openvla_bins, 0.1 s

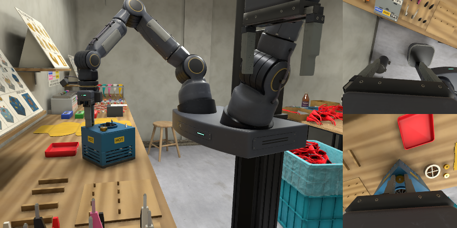R -297 32 934, -2 98 17, -2 -17 98, 23. L 171 -78 428, -2 98 17, -47 -16 87, 110. Base. Camera 337, 2 -98 -17

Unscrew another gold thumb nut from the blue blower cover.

128 128 128 129 88 121 23 128 128 128 128 128 128 255 128 128 128
